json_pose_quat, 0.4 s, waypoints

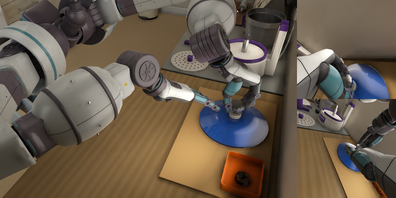R 616 -171 68, 1 0 -100, 76 64 1, 35, tips 73 128 92, 38 177 120, 6 190 126. L 783 -58 90, 1 0 -100, -76 -65 -1, 39, tips 22 -27 153, 30 -86 155, 6 -87 154. Base. Camera 786 -791 676, -29 71 -64, 93 38 -1
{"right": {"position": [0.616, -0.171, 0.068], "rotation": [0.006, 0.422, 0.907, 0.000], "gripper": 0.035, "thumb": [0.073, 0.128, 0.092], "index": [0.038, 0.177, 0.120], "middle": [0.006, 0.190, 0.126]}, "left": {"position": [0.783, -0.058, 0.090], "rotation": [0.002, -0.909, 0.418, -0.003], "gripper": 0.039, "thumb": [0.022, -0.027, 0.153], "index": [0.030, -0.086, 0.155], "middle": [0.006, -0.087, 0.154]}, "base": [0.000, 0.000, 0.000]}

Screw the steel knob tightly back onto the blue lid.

{"right": {"position": [0.616, -0.171, 0.067], "gripper": 0.036, "thumb": [0.075, 0.128, 0.092], "index": [0.037, 0.177, 0.119]}, "left": {"position": [0.781, -0.058, 0.089], "rotation": [-0.003, -0.798, 0.602, 0.000], "gripper": 0.024, "thumb": [0.024, -0.055, 0.146], "index": [0.028, -0.070, 0.151], "middle": [0.007, -0.077, 0.151]}}
